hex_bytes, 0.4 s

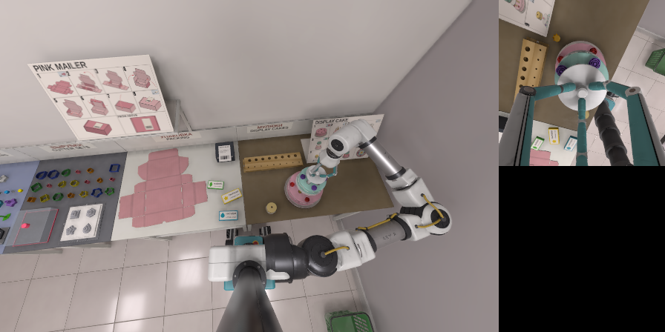R 326 826 341, 1 100 -2, -6 -1 -100, 27, tips 0 -20 199, 18 10 199, -17 10 199. Base. Camera 1109, -1 91 42, 100 1 0

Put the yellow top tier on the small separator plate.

7F9800790800800800C5F8007B28008368268007BD82A7FE800800800
